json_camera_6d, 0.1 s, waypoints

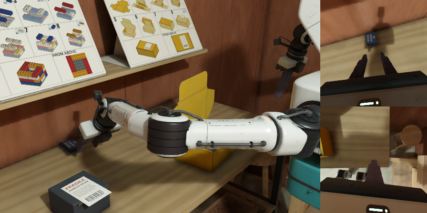R 472 -48 1385, -18 82 54, 77 -23 60, 0. L -245 132 1170, -44 49 76, 77 -23 59, 48. Base. Camera 618, 1 -93 -37
{"right": {"position": [0.472, -0.048, 1.385], "rotation": [-0.614, -0.521, 0.594, 0.770, -0.227, 0.597], "gripper": 0.000}, "left": {"position": [-0.245, 0.132, 1.170], "rotation": [-0.463, -0.842, 0.275, 0.772, -0.231, 0.592], "gripper": 0.048}, "base": [0.000, 0.000, 0.000]}

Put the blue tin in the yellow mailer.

{"right": {"position": [0.473, -0.047, 1.386], "rotation": [-0.620, -0.516, 0.590, 0.764, -0.229, 0.603], "gripper": 0.000}, "left": {"position": [-0.263, 0.124, 1.188], "rotation": [-0.468, -0.836, 0.286, 0.772, -0.229, 0.593], "gripper": 0.086}, "base": [0.000, 0.000, 0.000]}
